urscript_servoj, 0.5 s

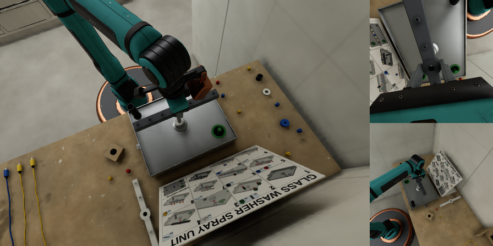R joints -30 -12 106 0 86 -66, 473 240 195, 0 0 -100, -99 -11 0, 41. Camera 725 220 712, -36 6 -93, 29 95 -6
servoj([-0.5281, -0.2049, 1.8421, -0.0013, 1.4981, -1.1482])
rq_move(159)

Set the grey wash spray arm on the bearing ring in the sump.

servoj([-0.5276, -0.2041, 1.8949, -0.0012, 1.4457, -1.1569])
rq_move(182)
